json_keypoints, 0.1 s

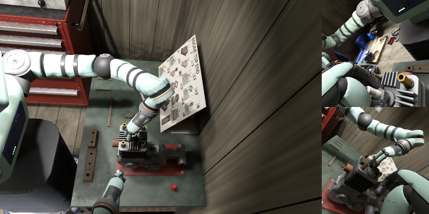R 476 -186 1081, 7 20 -98, 36 91 21, 14, tips 14 20 91, 14 58 92, 6 36 62. L 519 -1 1058, 0 -1 -100, 63 78 -1, 14, tips 11 -25 104, 20 -52 106, 5 -51 105. Base. Camera 512 -331 1797, 12 51 -85, 99 -2 13
{"right": {"points": [467.0, -210.2, 1198.0, 469.7, -201.9, 1077.1, 482.1, -171.0, 1084.3], "thumb": [14.0, 20.4, 90.8], "index": [14.5, 58.2, 91.8], "middle": [5.6, 36.3, 62.0]}, "left": {"points": [519.3, -0.3, 1178.1, 529.7, 12.3, 1058.0, 508.1, -14.1, 1058.2], "thumb": [11.1, -24.6, 103.9], "index": [20.0, -52.0, 105.8], "middle": [4.7, -50.8, 105.2]}, "base": [0.0, 0.0, 0.000]}

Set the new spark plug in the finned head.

{"right": {"points": [466.0, -208.7, 1198.7, 468.8, -200.5, 1077.8, 481.2, -169.6, 1085.0], "thumb": [14.3, 19.9, 90.7], "index": [14.5, 58.2, 91.7], "middle": [5.6, 36.2, 62.0]}, "left": {"points": [518.2, 1.4, 1178.8, 529.8, 14.1, 1058.8, 507.0, -11.8, 1058.8], "thumb": [11.6, -24.2, 103.9], "index": [19.0, -53.5, 105.8], "middle": [4.7, -52.3, 105.2]}, "base": [0.0, 0.1, 0.000]}
